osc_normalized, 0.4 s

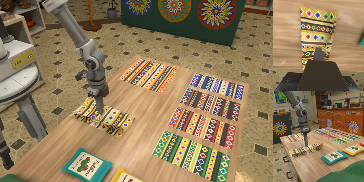R 507 79 763, 0 -3 -100, -3 -100 3, 0. Camera 915 -407 1368, -34 70 -63, 90 44 0

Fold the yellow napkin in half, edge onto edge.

[-0.001, -0.001, -0.161, 0.000, 0.000, 0.000, 0.67]
